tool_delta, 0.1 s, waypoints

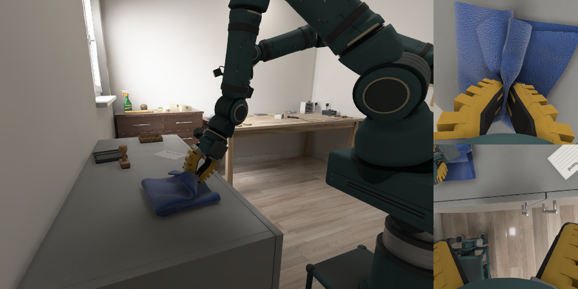R 40 77 748, -35 92 -17, -43 0 90, 87. L -58 219 530, -49 84 -23, 76 54 36, 2. Camera 1107, 0 25 97, 100 0 0

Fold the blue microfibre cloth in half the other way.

R500499501500500500500 L500504501503500499536
